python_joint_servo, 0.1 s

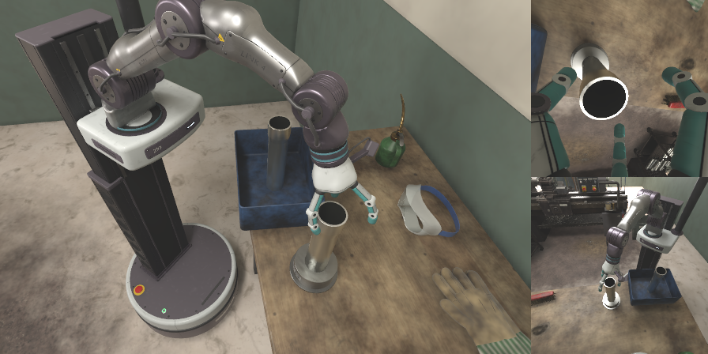R joints -2 47 65 47 56, 601 21 261, 35 1 -94, 55 -81 20, 99, tips 0 -56 123, 49 28 124, -49 28 123. Torso joints 799. Camera 658 -337 724, -35 56 -75, 83 56 3
arm.servo_j([-0.036, 0.818, 1.138, 0.825, 0.980])
arm.gripper.move(0.099)
arm.move_thumb(0.000, -0.056, 0.123)
arm.move_index(0.049, 0.028, 0.124)
arm.move_middle(-0.049, 0.028, 0.123)
torso.move(0.799)

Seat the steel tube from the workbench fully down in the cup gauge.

arm.servo_j([-0.036, 0.648, 1.347, 0.687, 0.979])
arm.gripper.move(0.100)
arm.move_thumb(0.000, -0.057, 0.123)
arm.move_index(0.049, 0.029, 0.124)
arm.move_middle(-0.049, 0.029, 0.123)
